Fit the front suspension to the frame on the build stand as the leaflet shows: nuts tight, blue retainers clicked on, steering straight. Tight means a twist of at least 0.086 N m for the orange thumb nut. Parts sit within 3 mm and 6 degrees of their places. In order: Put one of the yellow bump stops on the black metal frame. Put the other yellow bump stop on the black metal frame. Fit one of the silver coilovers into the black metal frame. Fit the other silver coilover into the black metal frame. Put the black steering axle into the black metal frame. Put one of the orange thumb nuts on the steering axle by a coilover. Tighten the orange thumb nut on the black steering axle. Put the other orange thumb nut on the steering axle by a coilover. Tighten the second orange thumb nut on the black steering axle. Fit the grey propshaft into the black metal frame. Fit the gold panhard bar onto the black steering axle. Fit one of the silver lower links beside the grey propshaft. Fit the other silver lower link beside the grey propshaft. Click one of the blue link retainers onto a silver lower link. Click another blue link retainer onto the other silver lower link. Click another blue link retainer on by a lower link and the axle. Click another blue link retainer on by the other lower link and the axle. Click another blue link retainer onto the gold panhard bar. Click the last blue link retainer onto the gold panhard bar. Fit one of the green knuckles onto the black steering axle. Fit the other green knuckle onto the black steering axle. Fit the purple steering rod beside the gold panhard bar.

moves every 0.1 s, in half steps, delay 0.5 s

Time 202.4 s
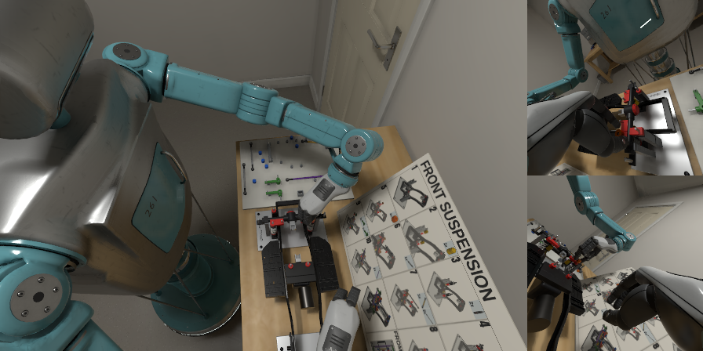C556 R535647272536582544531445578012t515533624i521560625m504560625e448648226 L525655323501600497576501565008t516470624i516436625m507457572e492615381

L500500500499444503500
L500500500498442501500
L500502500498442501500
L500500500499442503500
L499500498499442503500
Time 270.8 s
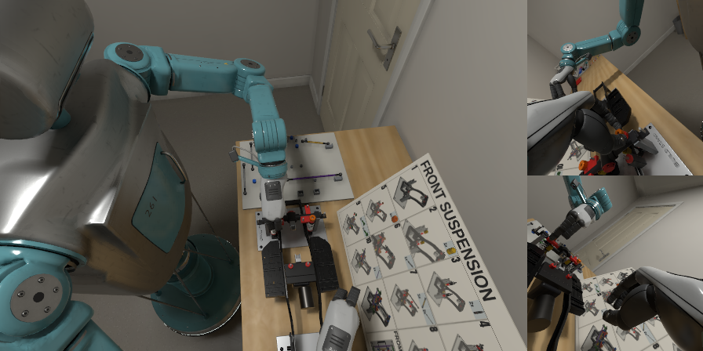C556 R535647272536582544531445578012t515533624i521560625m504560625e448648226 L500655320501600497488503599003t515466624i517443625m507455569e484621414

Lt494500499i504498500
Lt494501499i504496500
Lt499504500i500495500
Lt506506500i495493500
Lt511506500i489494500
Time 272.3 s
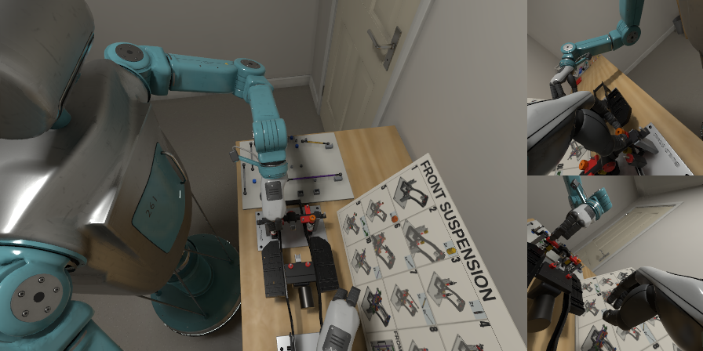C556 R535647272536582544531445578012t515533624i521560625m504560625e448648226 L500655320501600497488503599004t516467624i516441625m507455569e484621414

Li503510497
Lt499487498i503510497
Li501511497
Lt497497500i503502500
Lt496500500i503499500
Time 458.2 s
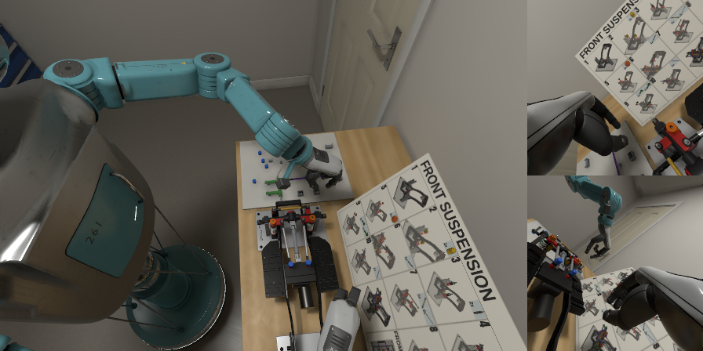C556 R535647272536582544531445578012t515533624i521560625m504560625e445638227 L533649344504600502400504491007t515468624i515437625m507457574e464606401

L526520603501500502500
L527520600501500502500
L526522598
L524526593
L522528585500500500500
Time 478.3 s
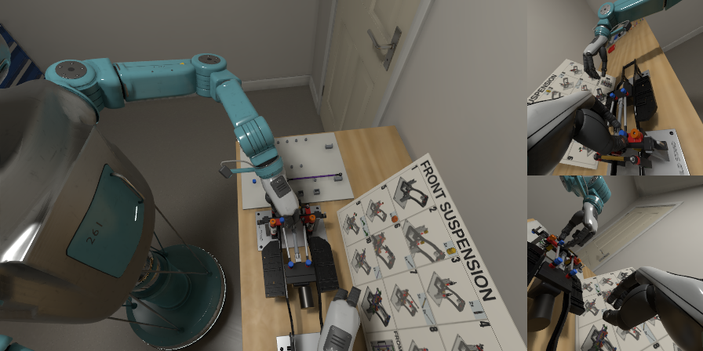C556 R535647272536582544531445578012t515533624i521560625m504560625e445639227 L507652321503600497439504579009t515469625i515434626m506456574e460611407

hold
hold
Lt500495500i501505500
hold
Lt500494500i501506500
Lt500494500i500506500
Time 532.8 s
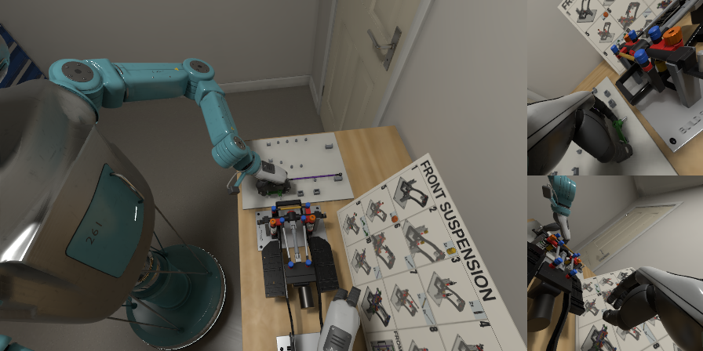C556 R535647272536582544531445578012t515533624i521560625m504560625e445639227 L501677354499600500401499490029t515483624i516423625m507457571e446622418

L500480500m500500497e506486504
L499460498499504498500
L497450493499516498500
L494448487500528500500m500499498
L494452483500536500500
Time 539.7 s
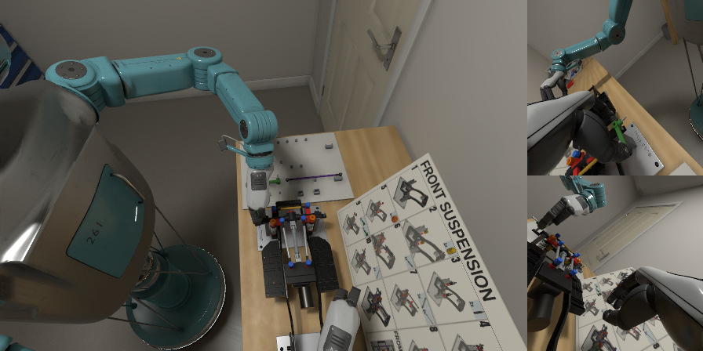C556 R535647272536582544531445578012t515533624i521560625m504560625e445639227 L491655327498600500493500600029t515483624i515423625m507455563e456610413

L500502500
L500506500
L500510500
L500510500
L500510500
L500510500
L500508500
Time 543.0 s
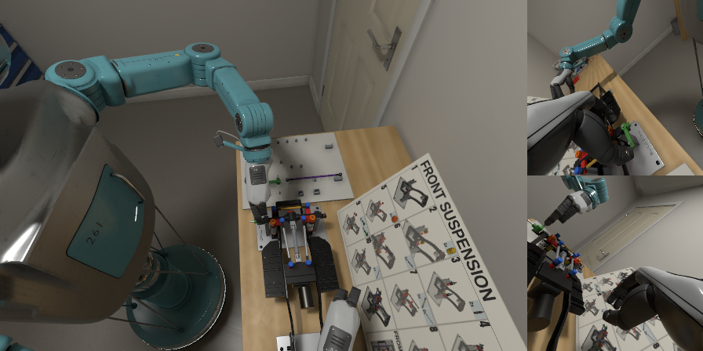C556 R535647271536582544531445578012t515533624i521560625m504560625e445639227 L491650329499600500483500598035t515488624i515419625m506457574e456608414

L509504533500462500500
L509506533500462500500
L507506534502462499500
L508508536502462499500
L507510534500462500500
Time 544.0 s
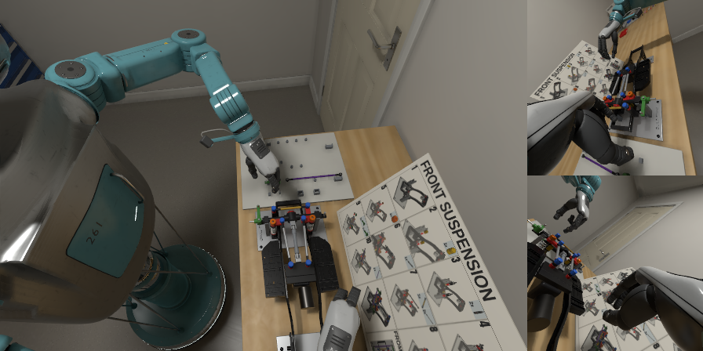C556 R535647272536582544531445578012t515533624i521560625m504560625e445639227 L496650346499600499423500564035t515488624i515419625m506457574e445605427

L508520532502462499500
L507522530502462499500e499506498
L507524530500462500500
L506530526500464500500
L504536522502468499500
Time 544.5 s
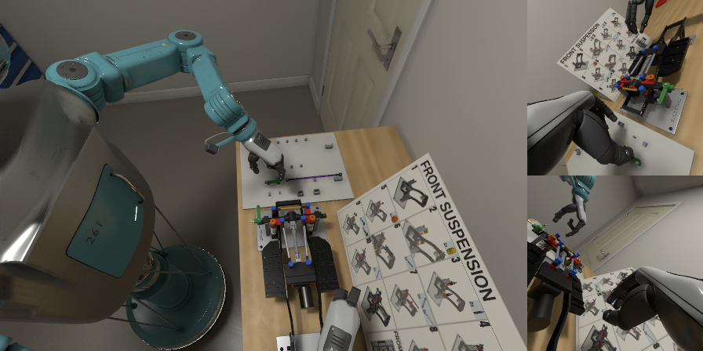C556 R535647272536582544531445578012t515533624i521560625m504560625e445639227 L498653355500600499405500532035t515488624i515419625m506457574e442607429

L504536514502478499500
L503532505
L501524502500496500500
hold
L500502500500500500500
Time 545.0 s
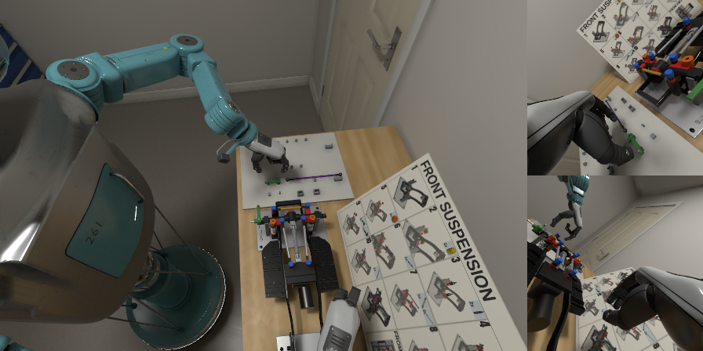C556 R535647272536582544531445578012t515533624i521560625m504560625e445639227 L500660363500600500400500499035t515488624i515419625m506457574e441610429

hold
hold
hold
hold
hold
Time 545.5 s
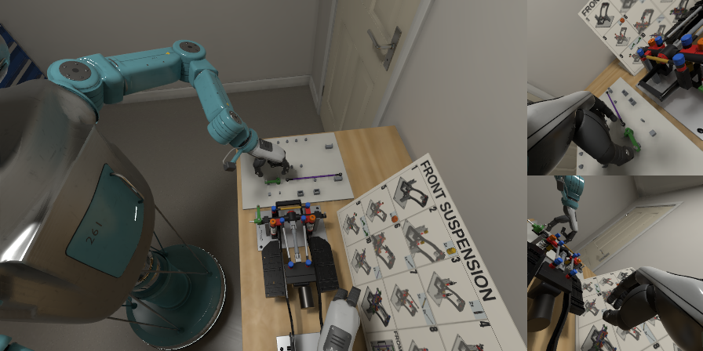C556 R535647272536582544531445578012t515533624i521560625m504560625e445639227 L500666364501600500400501491035t515488624i515419625m506457574e441613427

L500520500t500502500i500498500
L500540500
L497548499501498502500
L499540498
L500530500
L500520500
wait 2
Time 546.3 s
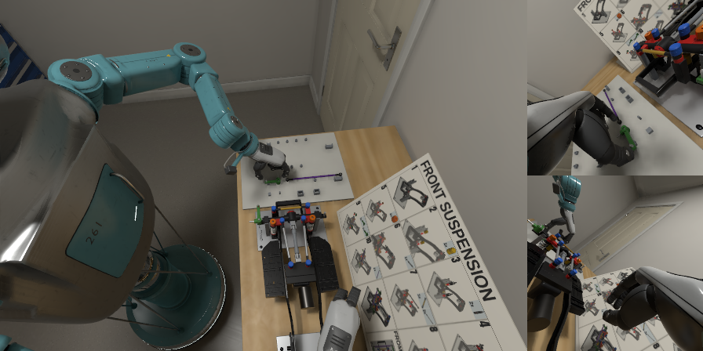C556 R535647272536582544531445578012t515533624i521560625m504560625e445639227 L500671364500600500400500491037t515489624i515417625m506457574e441615427

L500500500
hold
hold
Lt501495500i500505500
hold
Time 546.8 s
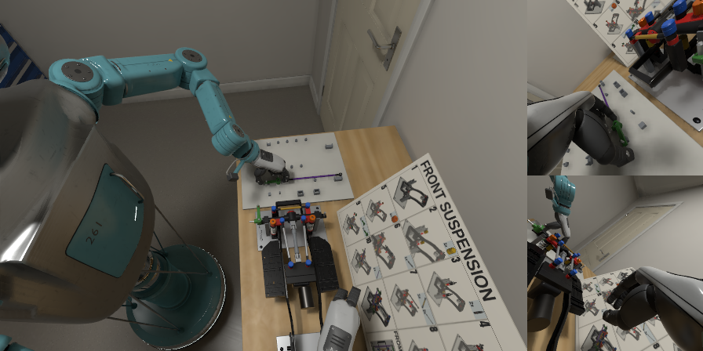C556 R535647272536582544531445578012t515533624i521560625m504560625e445639227 L500677364500600500400500491038t515489624i515417625m506457574e441618426

Li500505500
Lt500496500i500505500
Li500505500
Lt500501500i500501500
Lt500497499i500504499m500500499
Lt501493499i501508499m500500497
hold
Lt500492499i501509499m500500497
Lm500500497
Lm500500497
Lm500500497
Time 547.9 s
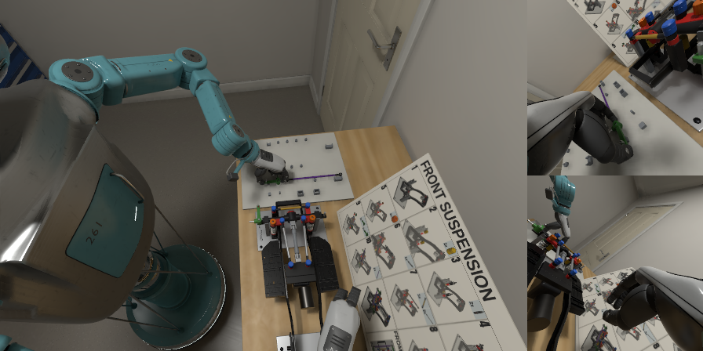C556 R535647272536582544531445578012t515533624i521560625m504560625e445639227 L500677364500600500400500491030t515485624i515423625m506457574e441618426

L500496500
L501482497m500500497e506486504
L503464496500504500500
L509456491500518500500m500500497
L516456483500530500500
L523458478500536500500m500499498
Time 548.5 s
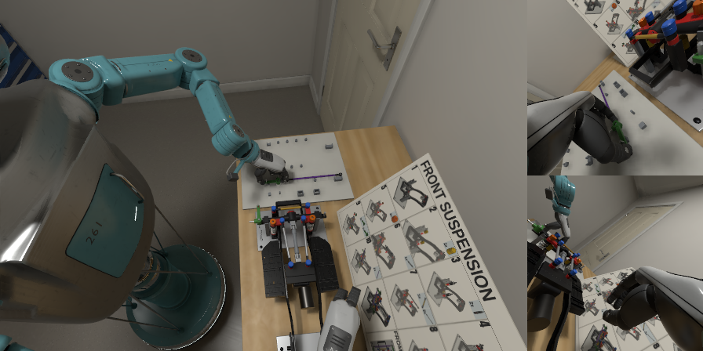C556 R535647272536582544531445578012t515533624i521560625m504560625e445639227 L500677364500600500400500491029t515484624i515423625m506456568e441618426

L526462476500536500500
L527466474500536500500
L527468474500536500500
L529468473498538501500
L528468471497538499500
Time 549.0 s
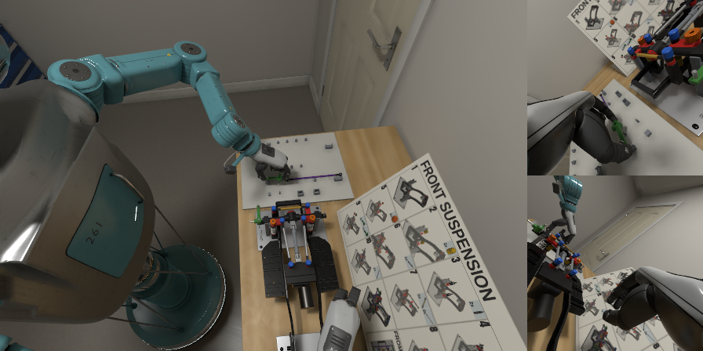C556 R535647272536582544531445578012t515533624i521560625m504560625e445639227 L502669362500600500400500502029t515484624i515423625m506456565e442614427

L528470471499536498500
L530470470499536498500e525478482
L531472472500536500500
L531474472500536500500
L531476472500536500500
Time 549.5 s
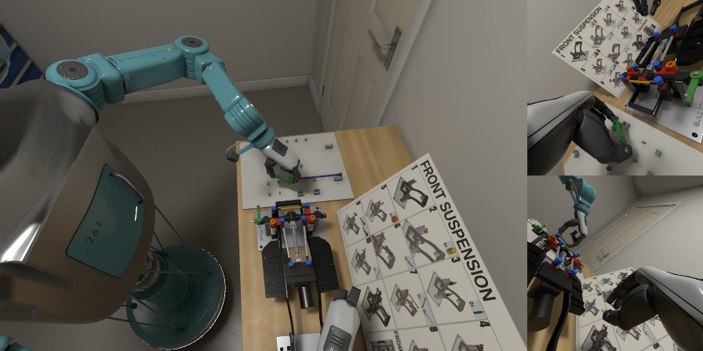C556 R535647272536582544531445578012t515533624i521560625m504560625e445639227 L509660355500600501406500535030t515484624i515423625m506455563e446609425

L530478470499538498500
L528478471499538498500
L528480471499536498500
L529482473500536500500
L529486473500536500500
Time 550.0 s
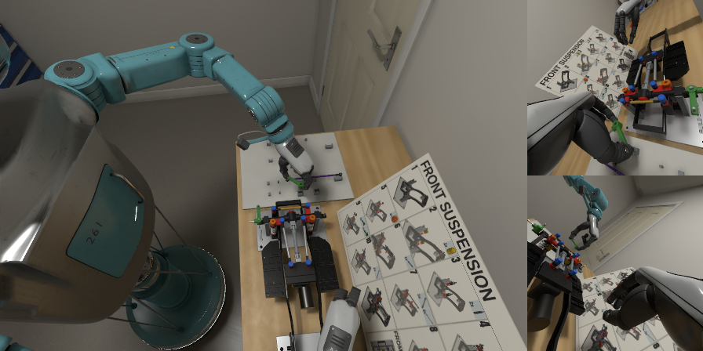C556 R535647272536582544531445578012t515533624i521560625m504560625e445639227 L517652347500600500423500564030t515484624i515423625m506455563e453604419

L529488473499538498500
L527492474499538498500
L526498475500536500500
L524506476500534500500
L517520481501530497500
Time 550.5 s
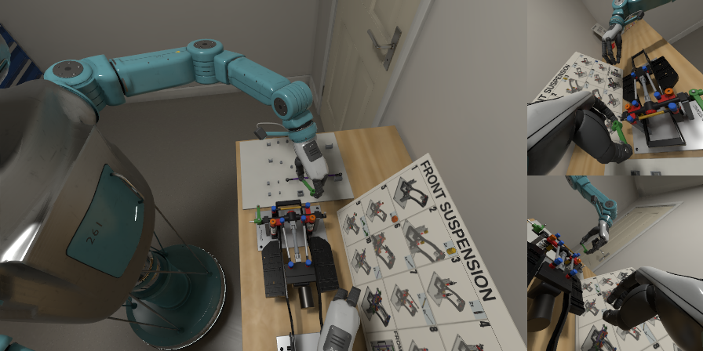C556 R535647272536582544531445578012t515533624i521560625m504560625e445639227 L525647340501600499449501586030t515484624i515423625m506455563e460603409

L512530488501524497500
L506532495
L504526498500504500500
L500516500
hold
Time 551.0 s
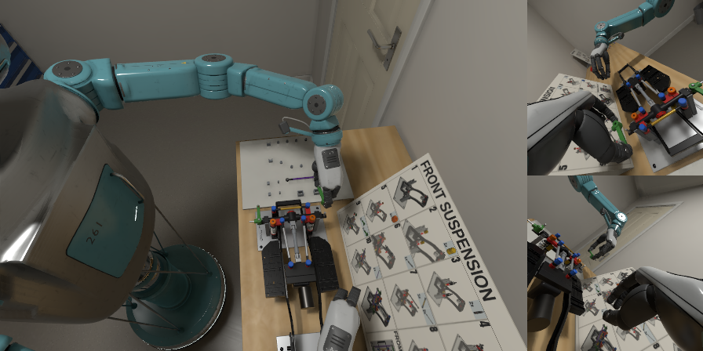C556 R535647272536582544531445578012t515533624i521560625m504560625e445639227 L532645333500600498480502598030t515484624i515423625m506455563e468602391

hold
hold
hold
Lt501493499m500499499
hold
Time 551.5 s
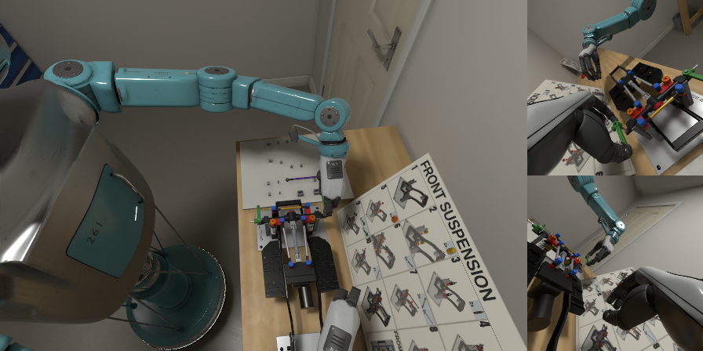C556 R535647272536582544531445578012t515533624i521560625m504560625e445639227 L533652331501600498491502600030t515484624i515423625m506455563e469604383

hold
L502502499501500502500
L502506499502500504500
L502508499
L500510500501498502500
L500510500
L500510500
L500508500
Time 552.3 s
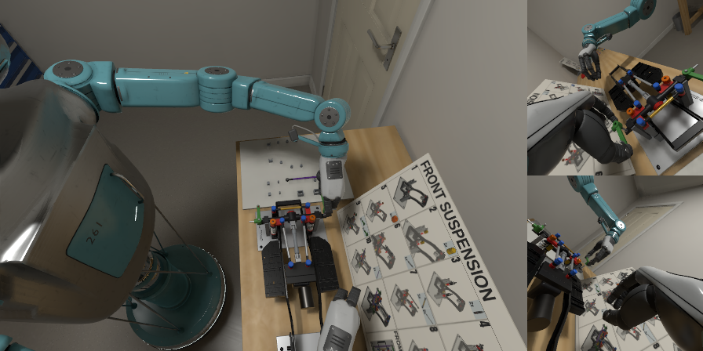C556 R535647272536582544531445578012t515533624i521560625m504560625e445639227 L533652331500600499490501600030t516484624i515424625m506454563e469604383

hold
hold
hold
hold
hold
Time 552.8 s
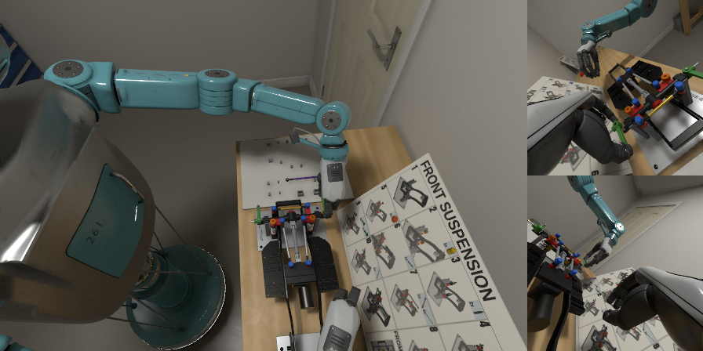C556 R535647272536582544531445578012t515533624i521560625m504560625e445639227 L533654331499600499490501599030t516484624i515424625m506454563e469605381

hold
hold
hold
L500500500502502499500
L500502500
L500506500
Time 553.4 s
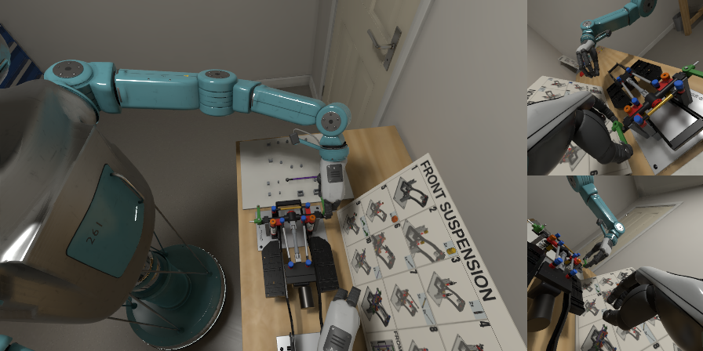C556 R535647272536582544531445578012t515533624i521560625m504560625e445639227 L533655331499600499490501599030t516484624i515424625m506454563e469605381

L500512500
L500512500
L500512500
L500512500
L500508500
hold
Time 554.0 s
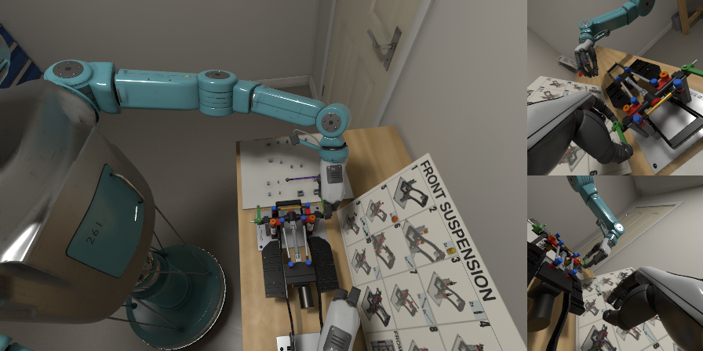C556 R535647272536582544531445578012t515533624i521560625m504560625e445639227 L533656331499600500491500600030t516484624i515424625m506454563e469605381

hold
hold
L500502500t500496500i500504500
Lt500501500i500501500
Li500499500
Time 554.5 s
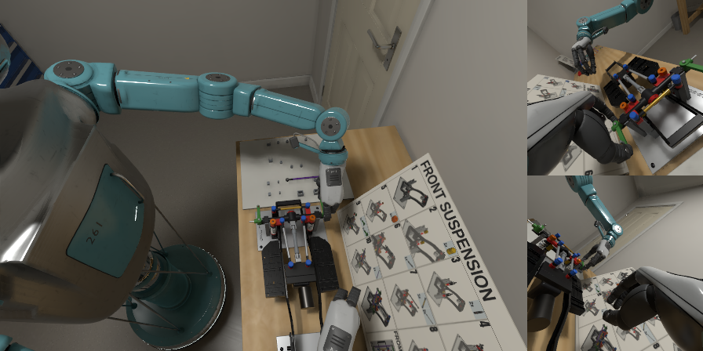C556 R535647272536582544531445578012t515533624i521560625m504560625e445639227 L533658331499600500491500600030t516484624i515424625m506454563e469607380

Lt500502500i500498500
Lt500502500i500497500
L500500500t500503500i500497500
Lt500502500i500497500m500501502
Lt500501500m500502506
Lm500502507
Lm500501507
L500496500m500500506
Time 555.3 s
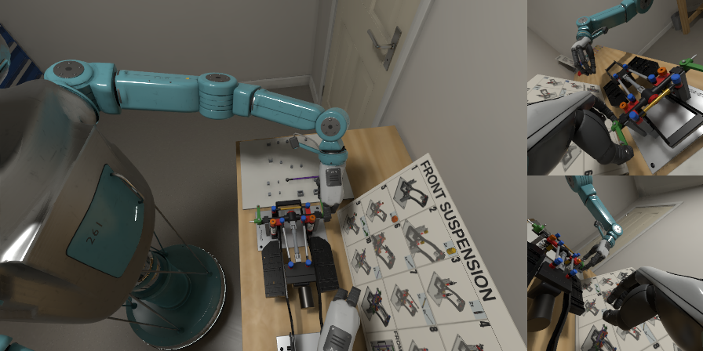C556 R535647272536582544531445578012t515533624i521560625m504560625e445639227 L533659331499600500491500600034t515487624i515421625m506454563e469607380

L500488500
L500478500m500500503
L500468500
L500462500499500498500e501478513
L500458500e502476514
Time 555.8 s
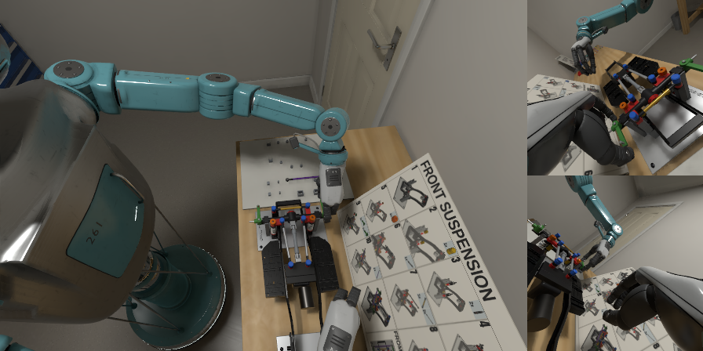C556 R535647272536582544531445578012t515533624i521560625m504560625e445639227 L533658331499600500491500600036t515488624i515419625m506457570e469607380

L500462500
L500472500
L500482500
hold
hold
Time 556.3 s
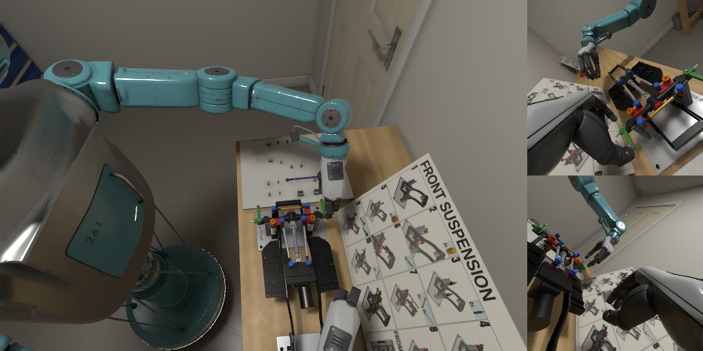C556 R535647271536582544531445578012t515533624i521560625m504560625e445639227 L534651331500600500490500600036t515489624i515419625m506457574e469604382

hold
Li500498500
Lt500505501i500492501
Lt500514501i500484500
Lt500520500i501480499
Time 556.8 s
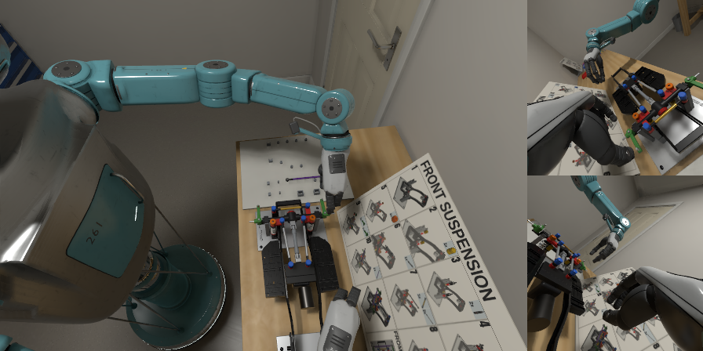C556 R535647272536582544531445578012t515533624i521560625m504560625e445639227 L533646331500600500490500600036t515489624i515419625m506457574e470600383

Lt500519498i501484497
hold
Li500497499
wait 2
L500482504t500495501i500507501
L499468512t500489501i500511501
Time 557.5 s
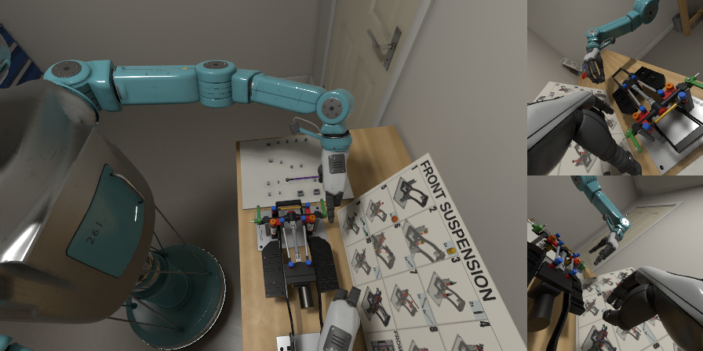C556 R535647272536582544531445578012t515533624i521560625m504560625e445639227 L533646331500600500490500600068t515509624i516397625m506457574e470600383

L496480539t500488501i500511501
L494510567t500488499i500511495
L492540586t500489494i500513487
L492556590t500488487i500514483
L493568588t500489484i500511487
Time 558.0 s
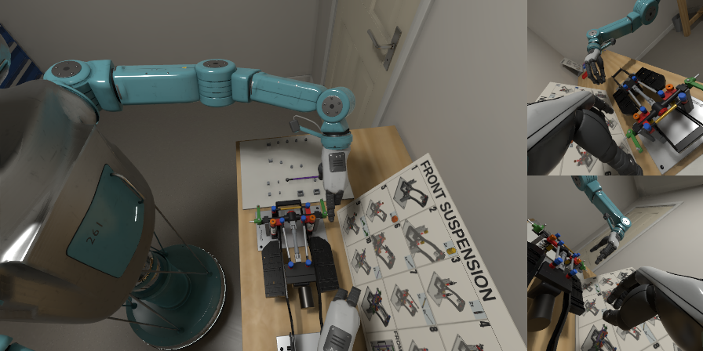C556 R535647272536582544531445578012t515533624i521560625m504560625e445639227 L533643332500600500491500600067t515510624i516399625m506457574e470600384

L492572581t501491487i501510494e481526535
L493572574t501488493i501510498
L495570564t501490497i501511499
L494566545t501489499i501511500
L498558528t501492500i501505500
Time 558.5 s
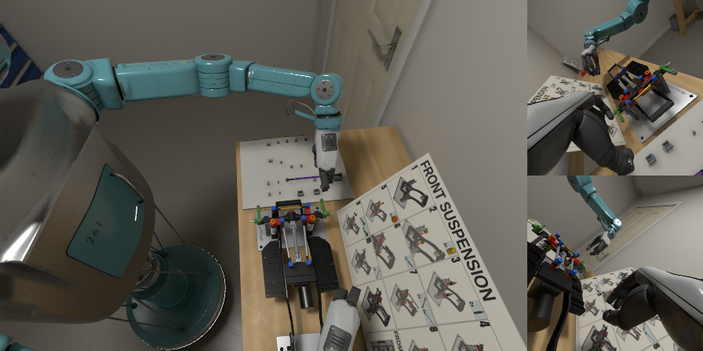C556 R535647272536582544531445578012t515533624i521560625m504560625e445639227 L532650351500600500490500600036t516489616i516421611m506457574e466603395

L500544513i501504500
L499530503t500495500i500502500
L500516500t499504499i500503499
L500506500500502500500t500502499i501505499m500500498
Lt500499500i500501500m500499500
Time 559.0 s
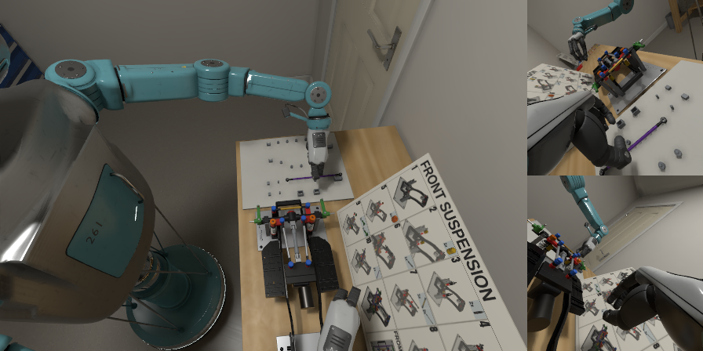C556 R535647272536582544531445578012t515533624i521560625m504560625e445639227 L530669367500600499490501600013t517474606i518436608m506457574e462611401

Lm500500501
Lt500496501
Lt500500499i500501500
Lt500498498i500503498m500500498
Lt500498500i500499500m500499500
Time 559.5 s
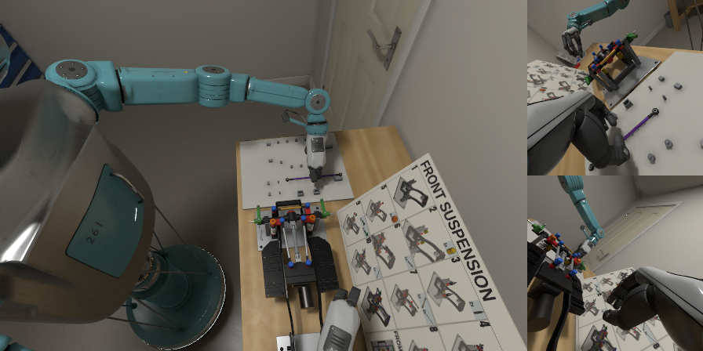C556 R535647272536582544531445578012t515533624i521560625m504560625e445639227 L530674368500600500491500600009t517472606i519441607m506457573e463613398

Lt500498500
Lt500499501m500500501
hold
L500502500
L500508500
L500512500
L500512500
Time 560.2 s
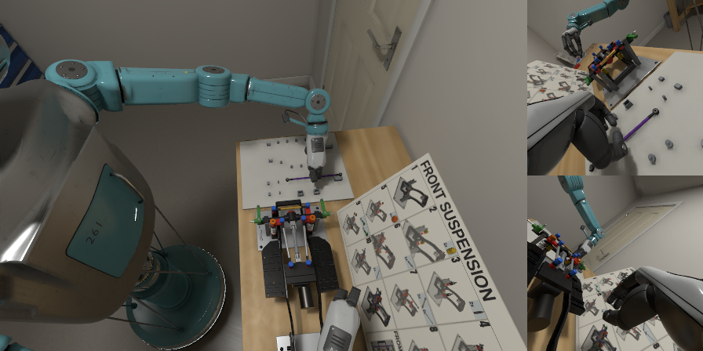C556 R535647272536582544531445578012t515533624i521560625m504560625e445639227 L530674368500600500491500600004t517467606i518440607m506456574e463613398

L501510502
L501512502502498499500
L500512500
L500512500
L500512500
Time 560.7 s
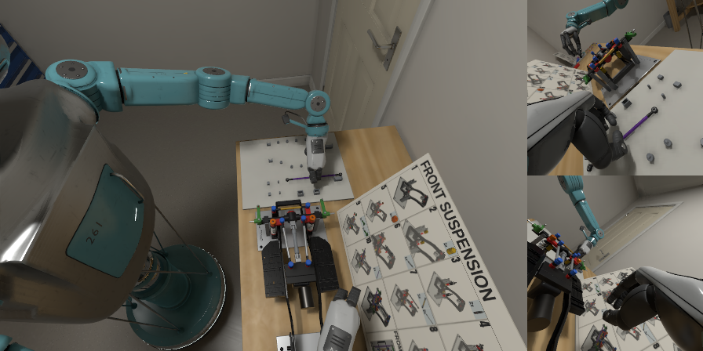C556 R535647272536582544531445578012t515533624i521560625m504560625e445639227 L530676368500600500491500600004t517467606i518439608m506457574e463614397

L499512498
L500512500
L500512500
L500512500
L500512500
